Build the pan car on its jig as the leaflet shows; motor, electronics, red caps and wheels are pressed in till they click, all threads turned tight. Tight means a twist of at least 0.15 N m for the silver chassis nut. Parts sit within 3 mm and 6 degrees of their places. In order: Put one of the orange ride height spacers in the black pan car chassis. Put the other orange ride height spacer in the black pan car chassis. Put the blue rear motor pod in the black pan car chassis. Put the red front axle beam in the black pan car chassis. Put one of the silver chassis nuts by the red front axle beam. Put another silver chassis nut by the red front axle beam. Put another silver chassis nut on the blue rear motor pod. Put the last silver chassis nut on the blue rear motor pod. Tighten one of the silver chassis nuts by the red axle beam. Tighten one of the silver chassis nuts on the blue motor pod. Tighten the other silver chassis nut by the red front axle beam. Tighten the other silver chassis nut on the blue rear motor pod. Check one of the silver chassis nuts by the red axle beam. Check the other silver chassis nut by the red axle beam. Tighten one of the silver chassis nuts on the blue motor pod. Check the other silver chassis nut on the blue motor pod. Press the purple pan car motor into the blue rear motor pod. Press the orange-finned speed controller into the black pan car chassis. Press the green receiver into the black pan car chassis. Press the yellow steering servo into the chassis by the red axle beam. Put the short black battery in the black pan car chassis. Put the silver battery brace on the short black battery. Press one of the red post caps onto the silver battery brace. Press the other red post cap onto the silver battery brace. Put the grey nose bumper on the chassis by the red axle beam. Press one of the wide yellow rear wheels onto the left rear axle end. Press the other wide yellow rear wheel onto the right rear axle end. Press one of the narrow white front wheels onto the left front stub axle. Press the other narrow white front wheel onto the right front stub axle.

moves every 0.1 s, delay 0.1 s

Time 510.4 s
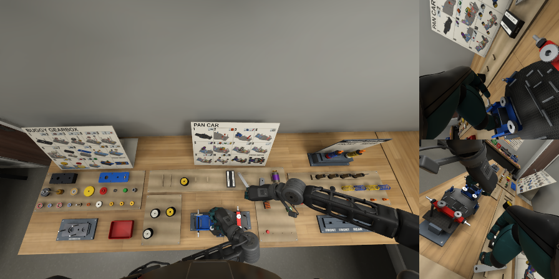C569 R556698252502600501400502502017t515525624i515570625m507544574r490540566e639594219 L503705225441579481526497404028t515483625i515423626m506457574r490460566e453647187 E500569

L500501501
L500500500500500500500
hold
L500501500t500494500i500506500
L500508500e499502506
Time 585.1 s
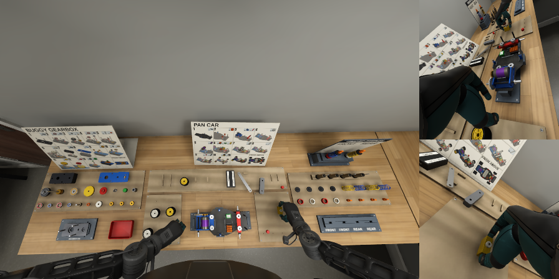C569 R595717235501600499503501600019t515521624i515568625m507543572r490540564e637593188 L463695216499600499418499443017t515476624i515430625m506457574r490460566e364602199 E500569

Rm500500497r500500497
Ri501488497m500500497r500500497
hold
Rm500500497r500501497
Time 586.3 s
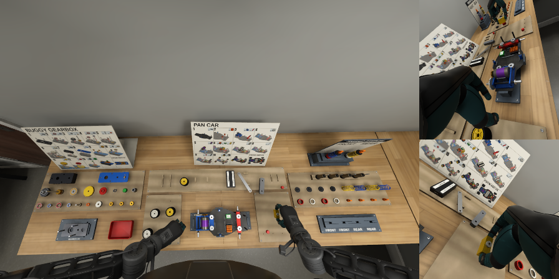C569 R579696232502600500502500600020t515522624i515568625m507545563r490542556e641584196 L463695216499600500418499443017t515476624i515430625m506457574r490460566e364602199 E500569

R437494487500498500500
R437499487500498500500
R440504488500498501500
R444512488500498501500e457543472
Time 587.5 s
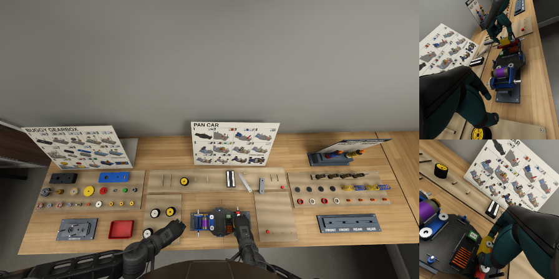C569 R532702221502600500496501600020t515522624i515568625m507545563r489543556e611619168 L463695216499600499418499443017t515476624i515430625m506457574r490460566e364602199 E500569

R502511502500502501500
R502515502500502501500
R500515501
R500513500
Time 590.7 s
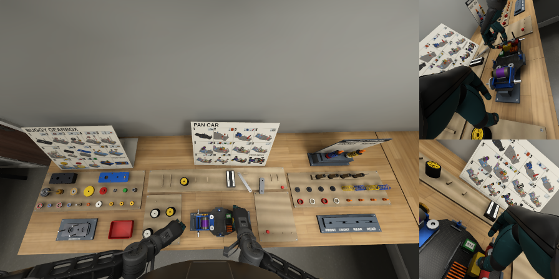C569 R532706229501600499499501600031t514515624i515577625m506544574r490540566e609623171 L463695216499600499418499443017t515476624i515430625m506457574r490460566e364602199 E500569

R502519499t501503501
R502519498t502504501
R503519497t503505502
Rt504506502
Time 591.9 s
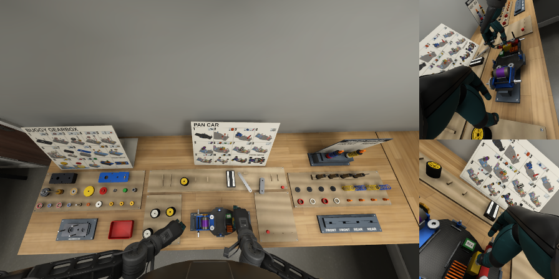C569 R533704228501600498499502600025t518520625i515577625m506544574r490540566e610622170 L463694216499600500418499443017t515476624i515430625m506457574r490460566e364601199 E500569

R500501485
R500509492e501499501
R500516497
R500517500
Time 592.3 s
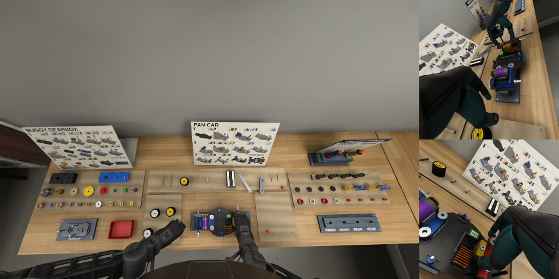C569 R533705221500600499499501600029t515517624i515577625m506544574r490540566e611619168 L463695216499600499418499443017t515476624i515430625m506457574r490460566e364601199 E500569

R500514500
R500508500
R500503501
hold
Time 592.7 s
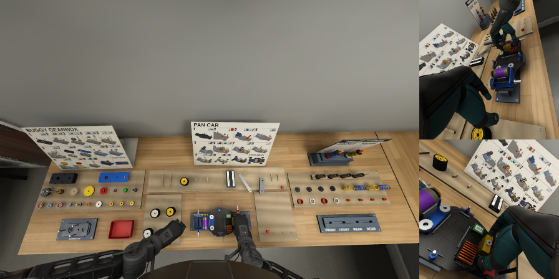C569 R534713220500600499498501600029t515516624i515577625m506544574r490540566e610623167 L464697215499600499418499443017t515476624i515430625m506457574r490460566e365604197 E500569

hold
Rt500505500i500495500
hold
Rt500505500i500495500
Rt500504500i500495500
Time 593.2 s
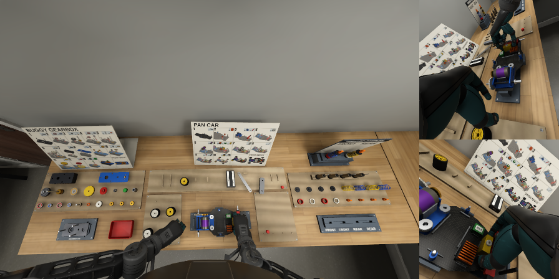C569 R534713220500600499498501600024t515520624i515574626m506544574r490540566e610623167 L464697215499600499418499443017t515476624i515430625m506457574r490460566e365604197 E500569

Rt500503500i500495500
Rt499500500i500495500
Rt500502499i500496499
Rt501507499i501493498m500500498r500500498
Rt501512498i501489497m500500497r500500497
Rm500500497r500500497
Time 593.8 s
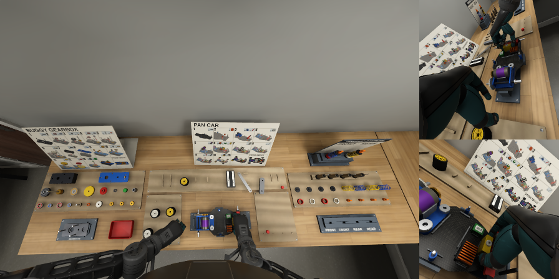C569 R534713220500600499498501600020t515522624i515570625m506544574r490540565e610623167 L464697215499600499418499443017t515476624i515430625m506457574r490460566e365604197 E500569

Rt501511498i501489498m500500497r500500497
Rm500500497r500500497
Rm500500497r500500497
Rm500500497r500501497
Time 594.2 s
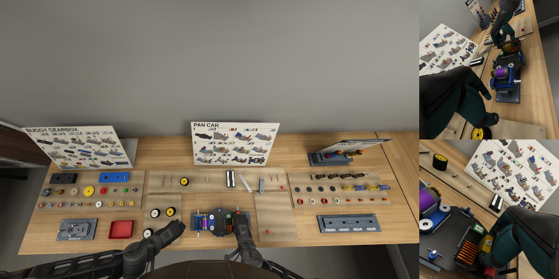C569 R534713220500600499498501600019t515523624i515570625m506544570r490540561e610623167 L464697215499600499418499443017t515476624i515430625m506457574r490460566e365604197 E500569

hold
Rm500500497r500501498
R500499500
R500498500m500500497r500501498
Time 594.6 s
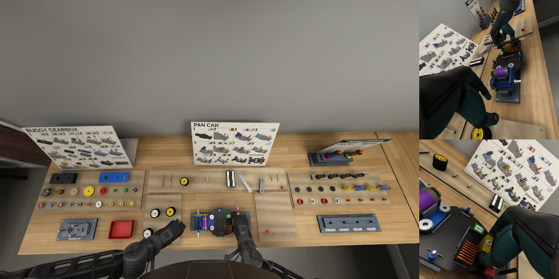C569 R534713220500600499498501600019t515523624i515570625m506544566r490541558e610623167 L464697215499600499418499443017t515476624i515430625m506457574r490460566e365604197 E500569

R500498500
R500498500
Rm500501499r500501499
hold
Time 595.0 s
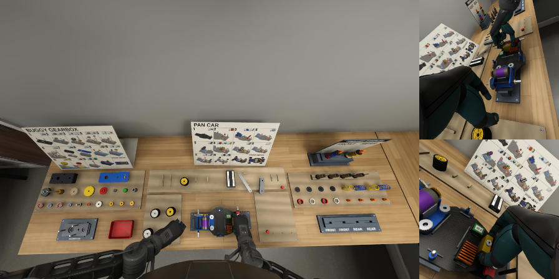C569 R534713220500600499498501600019t515523624i515569626m506544563r490542556e610623167 L464697215499600499418499443017t515476624i515430625m506457574r490460566e365604197 E500569

Rt500508498i501491498 L502500501500501500500t500506500i500494500
R500500500t500503500i500497500 L511502509500503500500t500518500i500482500
R500501500t500499500i500501500m500499501r500499501 L522505519500505500500t500522500i500478500
R501501501t500497500i500503500 L533508530500508500500
R500500500t500495500i500505500 L540510536500511500500
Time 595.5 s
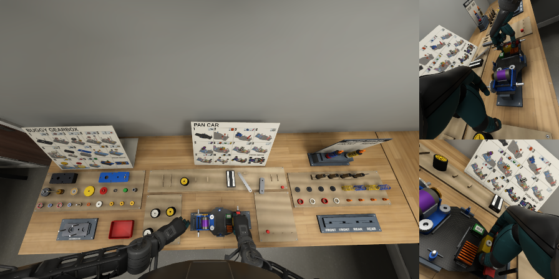C569 R534713220500600499498501600021t515522625i515570626m506545563r490543555e610623167 L468698219499600500416499446041t515491625i515414626m506457574r490460566e367608199 E500569

R501495500t500494500i500506500m500499505r500499504 L545510541500512499500
R500490499t500497500m500500506r500499505 L547510541500512499500
R501486499m500500506r500499505 L547510541500512500500
R502483500500499500500m500500506r500499506 L546510541499512500500
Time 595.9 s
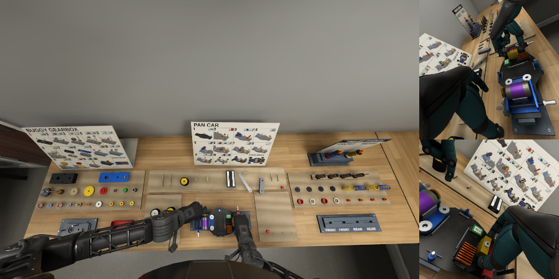C569 R534711220500600499498501600029t515516624i515577626m506543568r490541559e611622167 L486703235499600500408499460052t515499624i515407625m506457574r490460566e380625212 E500569

R509479499500492500500 L546510541499512500500e541518553
R518477498500484500500r500500503 L546510541500512500500
R530479496500476500500 L547510541500512499500
R537484495500470500500 L546510540500512499500
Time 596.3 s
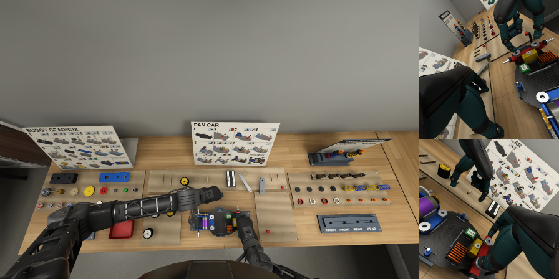C569 R538703220500600499487501599029t515517624i515577626m506543573r490540565e619616170 L506707252499600500403499477052t515499624i515407625m506457574r490460566e398634233 E500569

R540491494500466500500m500500501 L543510539500511500500
R540497494500466500500 L540508535500510500500
R539500494500467500500 L531506527500508500500
R536501495500470500500 L522505519500505500500
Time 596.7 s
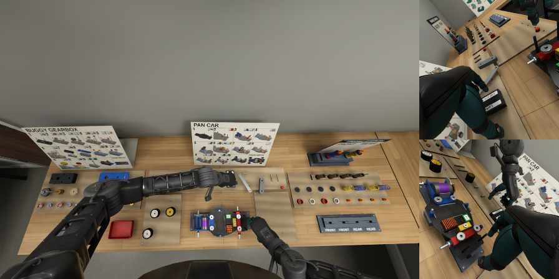C569 R554698217501600499444501583029t515517624i515577626m506543574r490540566e638594189 L524712268499600500400499494052t515499624i515407625m506457574r490460566e418633251 E500569

R529501496500476500500 L511503510
R520501496500483500500 L503501503500501499500
R510501498500491500500
hold
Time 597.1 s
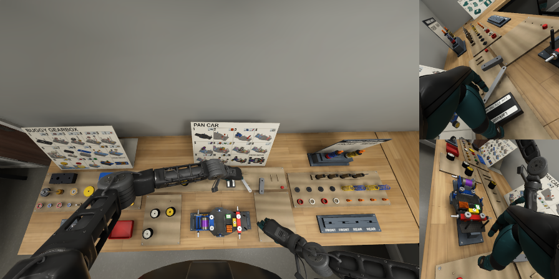C569 R567698216502600499418502558029t515517624i515577626m506543574r490540566e643580202 L530713274499600500400499499052t515499624i515407625m506457574r490460566e425632255 E500569

L500500500
hold
L500501500t500494500i500505500
L499508499499500501500
L499516499t500494500i500505500
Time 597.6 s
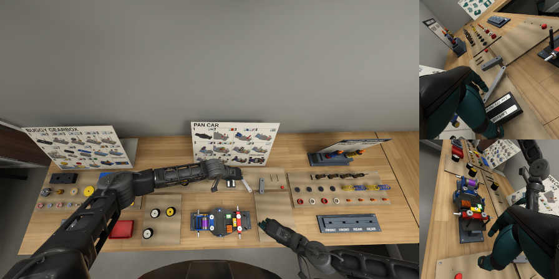C569 R568698216502600499417502556029t515517624i515577626m506543574r490540566e643579203 L530713274500600500400500499052t515499624i515407625m506457574r490460566e425632255 E500569

L500518499t500495500i500505500
L500515500t500495500i500505500
L499509500t500495500i500505500
Lt500496500i500505500
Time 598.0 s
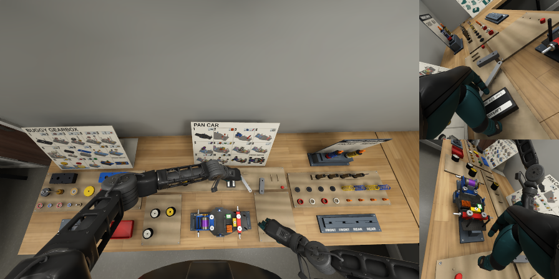C569 R568698216502600499417502556029t515517624i515577626m506543574r490540566e643579203 L530719273499600499400499499041t515492624i515415625m506457574r490460566e428633254 E500569

Lt500496500i500505500
Lt500497500i500505500
Lt500497500i499505500
Lt500496500i499505500
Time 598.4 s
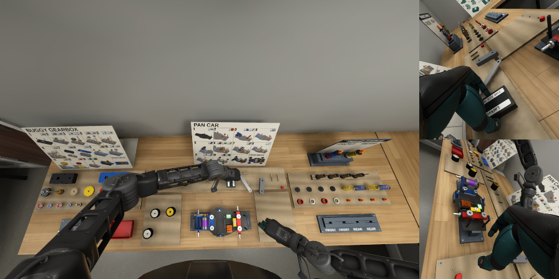C569 R568698216502600499417502556029t515517624i515577626m506543574r490540566e643579203 L529721273499600499400499499032t515486624i515422625m506457574r490460566e428634254 E500569

Lt500496500i500502500
Lt501500500
Lt501493500i501508499m500500499r500500499
Lt501486498i502516497m500500497r500500497
Lt501481497i502520496
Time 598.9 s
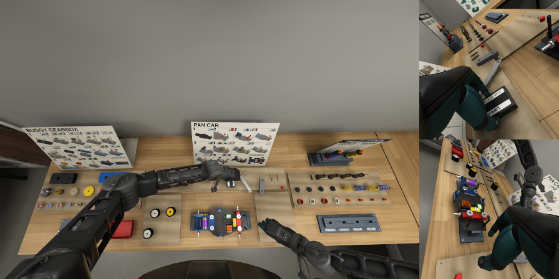C569 R568698216502600499417502556029t515517624i515577626m506543574r490540566e643579203 L529720273499600499400499499027t515483624i515425625m506457573r490460565e428634254 E500569

Lm500500497r500500497
Lt501480496i502520495m500500497r500500497
Lm500500497
Lm500500497r500500497
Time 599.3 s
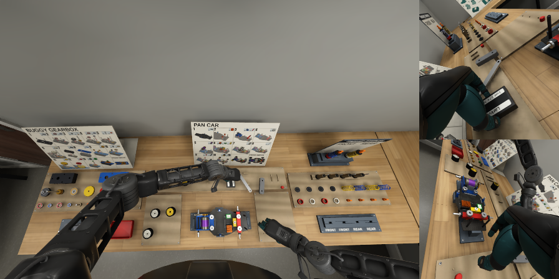C569 R568698216502600499417502556029t515517624i515577626m506543574r490540566e643579203 L529720273499600499400499499026t515483624i515426625m506457570r490460562e428634254 E500569

hold
Lm500500497r500499497
L500498500
L500486500m500500497r500499498
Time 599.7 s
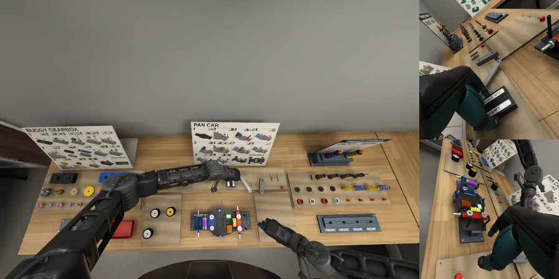C569 R568698216502600499417502556029t515517624i515577626m506543574r490540566e643579203 L529720273499600499400499499026t515483624i515426625m506456566r490459558e428634254 E500569

L500472498
L497461492
L494457481m500499499r500499499
L489467465e474498493
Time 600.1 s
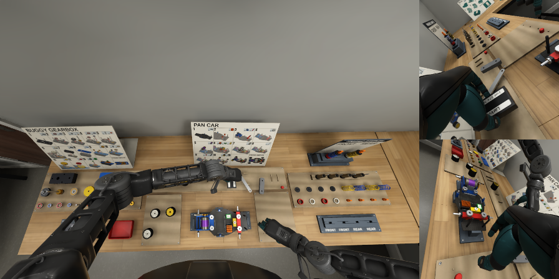C569 R568698216502600499417502556029t515517624i515577626m506543574r490540566e643579203 L529708271499600499400499499026t515483624i515426625m506456563r490458556e424632255 E500569

L485483451e474504483
L482495443e475509475
L482498442e477510470
L483499442e479510468
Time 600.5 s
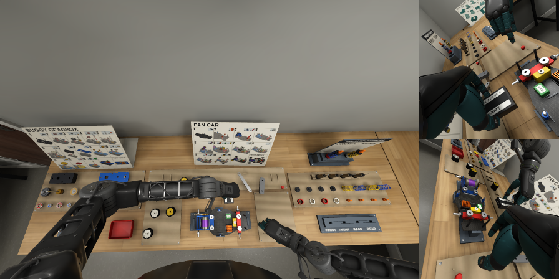C569 R567696217502600499417502556029t515517624i515577626m506543574r490540566e642577204 L522699251499600499400499499027t515483624i515426625m506455563r490457556e412631250 E500569

L483500442500500500500e481508467
L484501446e482507468
L485502452e485505471
L489507467
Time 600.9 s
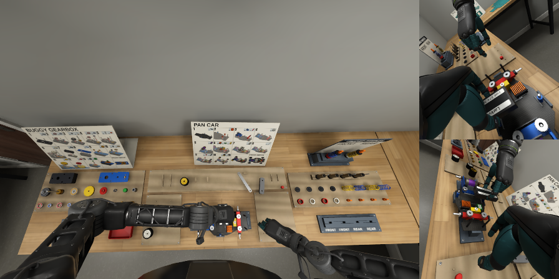C569 R568698216502600499417502556029t515517624i515577626m506543574r490540566e643579203 L515701227499600499400499499027t515483624i515426625m506455563r490457556e404637235 E500569

L494512481
L498510493
hold
hold
